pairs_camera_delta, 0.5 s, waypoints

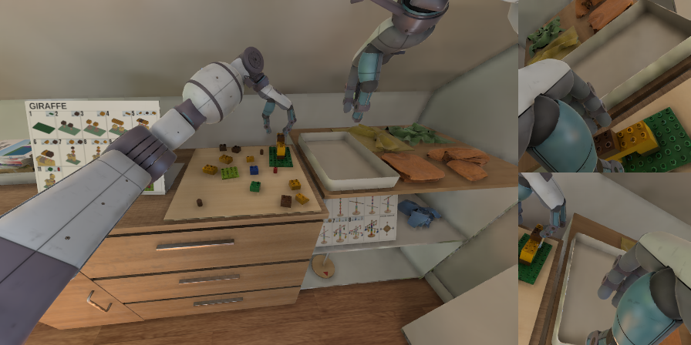R 230 -153 414, 0 81 59, 21 -58 79, 44, tips 21 26 154, 30 90 155, 5 90 154. L 75 -175 705, -2 80 60, -100 1 -4, 47, tips 22 -24 153, 30 -91 154, 5 -91 154. Base. Camera 1255, 0 -80 -59

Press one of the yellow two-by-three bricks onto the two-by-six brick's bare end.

R: position x=-1 y=+0 z=+0 rotation rx=+0.0 ry=+0.1 rz=-0.1 grip=+1 index index_x=+0 index_y=+0 index_z=+0 middle middle_x=+0 middle_y=+0 middle_z=+0 | L: position x=-155 y=+34 z=-68 rotation rx=-0.4 ry=-28.0 rz=-21.0 grip=-2 thumb thumb_x=+0 thumb_y=-1 thumb_z=+0 index index_x=+0 index_y=-1 index_z=+0 middle middle_x=+0 middle_y=-1 middle_z=+0 | base forward=+0 left=+0 turn_left=+0.0
